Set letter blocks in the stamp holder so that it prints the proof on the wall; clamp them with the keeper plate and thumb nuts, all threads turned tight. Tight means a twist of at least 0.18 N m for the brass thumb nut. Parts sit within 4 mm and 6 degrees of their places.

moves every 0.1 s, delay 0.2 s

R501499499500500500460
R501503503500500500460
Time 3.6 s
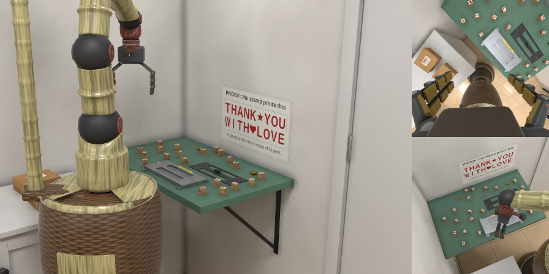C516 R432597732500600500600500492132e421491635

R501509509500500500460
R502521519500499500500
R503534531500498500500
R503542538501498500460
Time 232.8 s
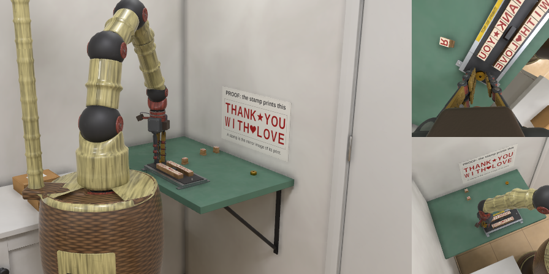C516 R452670762500600500457500410024e436522694

R501498499500558500500
R501498499500550500510
R501498499500531500500
hold
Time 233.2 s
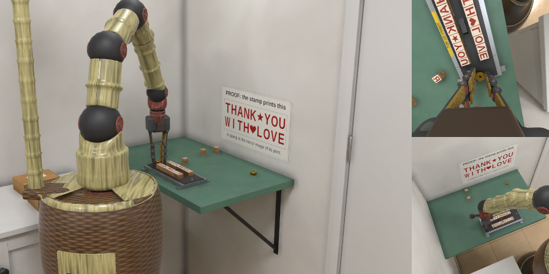C516 R452670762500600500404500472024e436522694

hold
R501498499500500500500
hold
hold
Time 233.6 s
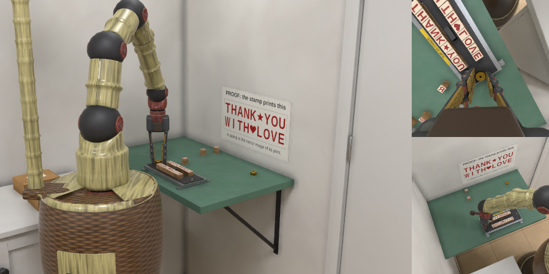C516 R453670762500600500400500491032e436522694

hold
R500499499500480500500
R500499498500459500500
R500498499500445500500
R500498499500441500500
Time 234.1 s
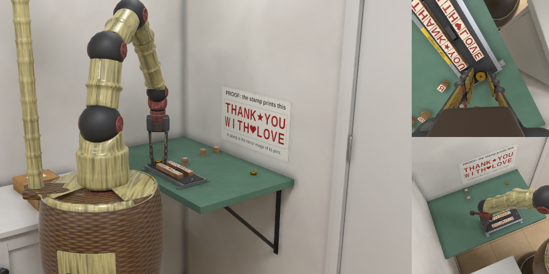C516 R453670762500600500402500482034e436522694

R500498499500438500500
R500499498500437500500
R500499499500437500500
R500498499500437501500
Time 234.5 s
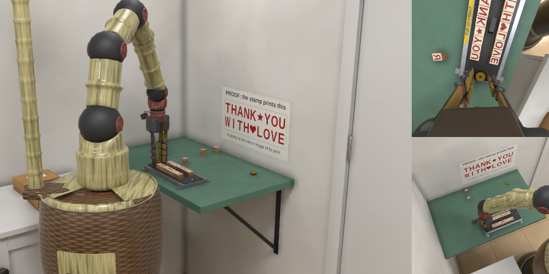C516 R453670762500600500446500416034e436522694

R500498499500437501500
R501498499500437500500
R500499499500438500500
R500499499500438500500
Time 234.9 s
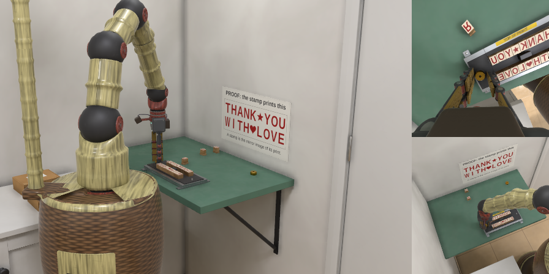C516 R452670762500600500532500405034e436522694

R500499499500437501500
R500498499500437501500
R500498499500437500500
R500498499501437500500
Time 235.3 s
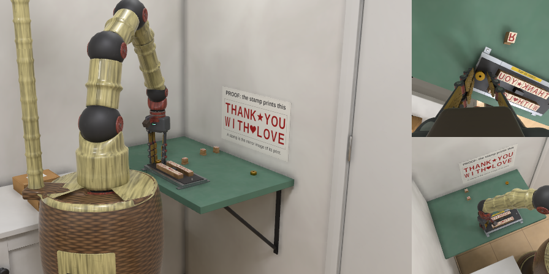C516 R452670762500600500594500465034e436523695

R500499499501437500500
R501498499500438500500
R501498499500438500500
R500498499500437500500
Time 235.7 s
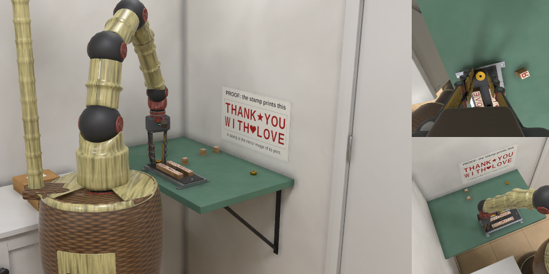C516 R452670762500600500586500551034e436522694

R500499499500437500500
R500499499500437500500
R500498499500437501500
R500498499500438501500
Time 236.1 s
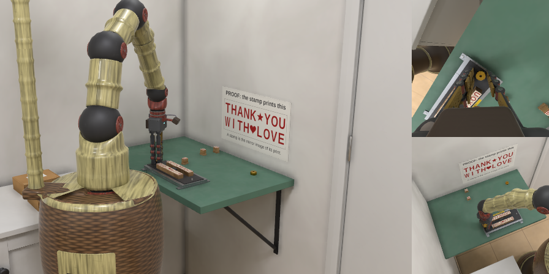C516 R453670762500600500514500599034e436522695

R500498499500443500500
R500499499501450500477
R500499499501469500500
R501498498500488500500
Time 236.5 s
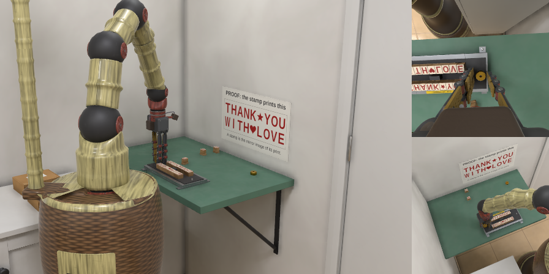C516 R453670762500600499434501575034e436523695

R500498499
hold
R500499499
hold
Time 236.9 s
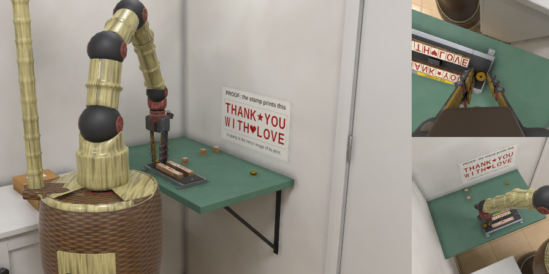C516 R453670762501600500416501554032e436522694

hold
hold
hold
hold
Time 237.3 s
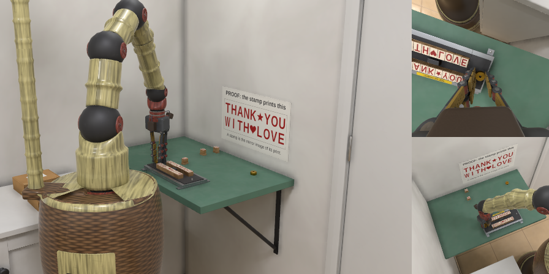C516 R452670762500600500416500554024e436522695

hold
R501498498500519500500
R501498498500540500500
R501498498500555500500
R501498498500560500500
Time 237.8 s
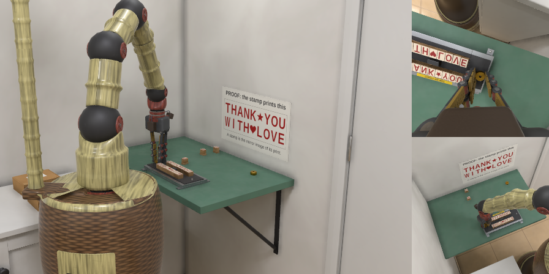C516 R452670762500600500421500561024e436522695

R501498498500562500500
R501498498500563500500
R501498498500563500500
R501498498500563500500
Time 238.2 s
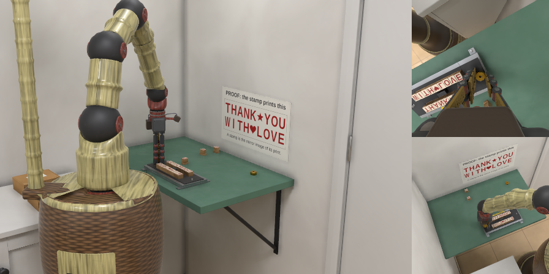C516 R452670762500600500489500599024e436522694

R501498498500563500500
R501498498500563500500
R501498498499563500500
R500498498499563500500
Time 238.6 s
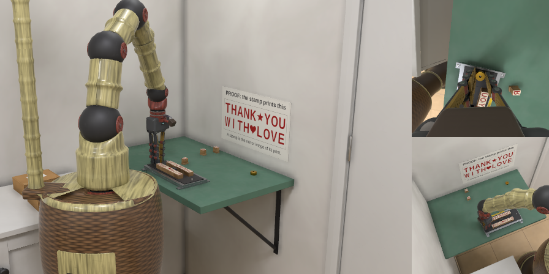C516 R452670762500600500562500579024e436522694

R500498498499563500500
R500498498500563500500
R500498498500563500500
R500498498500563500500
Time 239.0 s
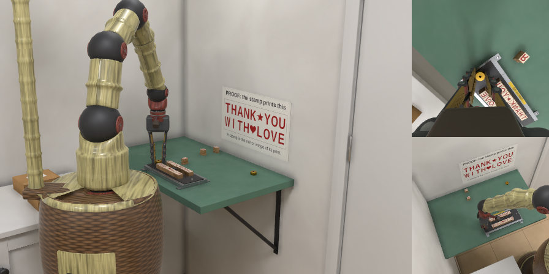C516 R453670762500600500600500491024e436522694

R500498498499563500500
R501498499499563500500
R501499499500564500500
R500499498500564500500
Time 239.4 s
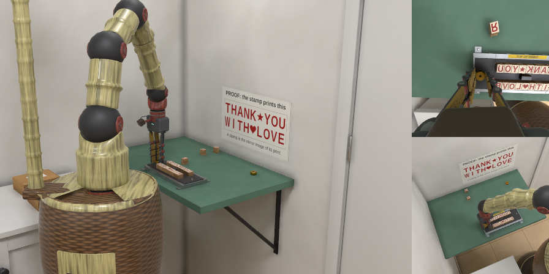C516 R452670762500600500557500418025e436522694

R501498498500563499500
R501498499500563499500
R500499499500563500500
R501499498500562500500
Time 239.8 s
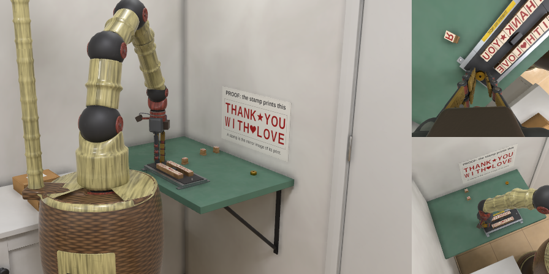C516 R452670762500600500472500404025e436522694

R501499499499558500500
R501499498499551500500
R501499498500532500500
R501499498501513500500
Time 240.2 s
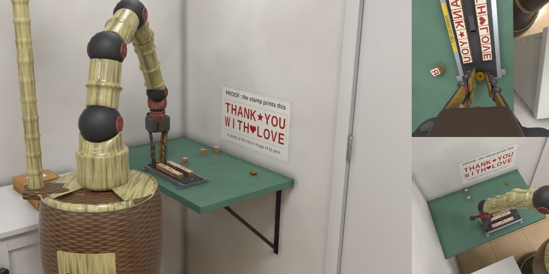C516 R452670762500600501414500450025e436522695

hold
hold
R501498499499503500500
R501498499499505500500
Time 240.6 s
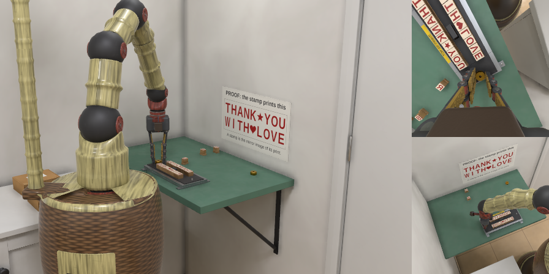C516 R452670762500600501401500485024e436522694

R501498499500505500500
hold
hold
R501498498500500499510
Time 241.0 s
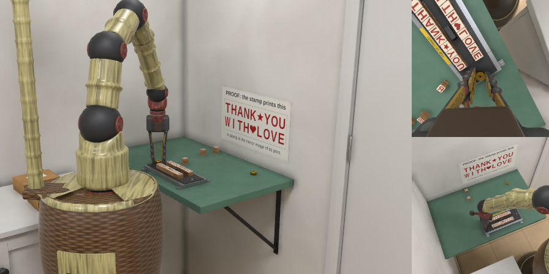C516 R452670762500600500400500490024e436522695

hold
hold
hold
R500499499500500500500
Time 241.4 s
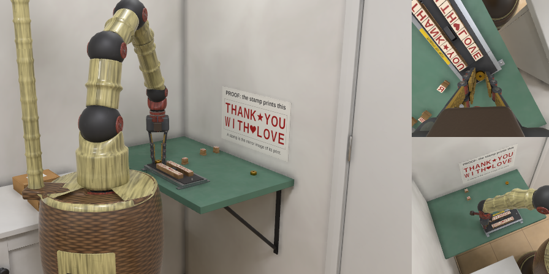C516 R452670762500600500400500491024e436522694

hold
hold
hold
hold
